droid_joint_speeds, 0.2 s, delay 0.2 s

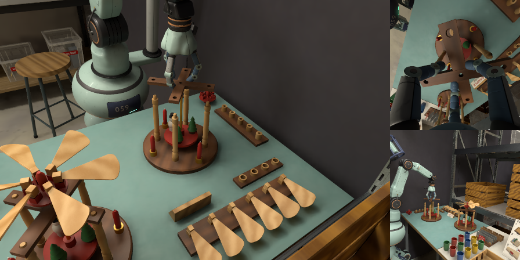R joints -8 4 105 -1 65 5, 394 60 1054, -5 1 -100, 100 6 -5, 46, tips 0 -30 146, 28 15 147, -28 15 147. Torso joints 236. Base. Camera 1016 -296 1432, -65 44 -62, 54 84 4

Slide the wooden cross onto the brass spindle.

[0.00, 0.02, 0.05, 0.00, -0.07, 0.00, 0.78, 0.000, 0.000, 0.000, 0.000, 0.000, 0.000, 0.010, 0.001, -0.002, 0.000, 0.000, 0.000, 0.00]
